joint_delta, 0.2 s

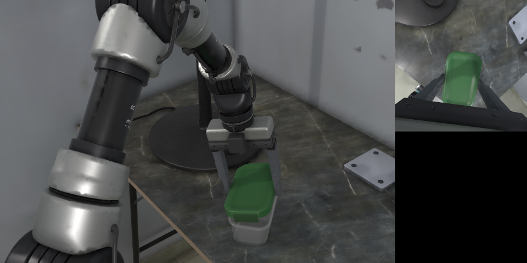R joints -29 37 1 101 -16 42 2, 493 211 97, 11 -14 -98, 62 -76 18, 97. Torso joints 156. Camera -75 -469 838, 45 70 -55, 82 -57 -6

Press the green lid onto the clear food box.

R509503504505507485497490
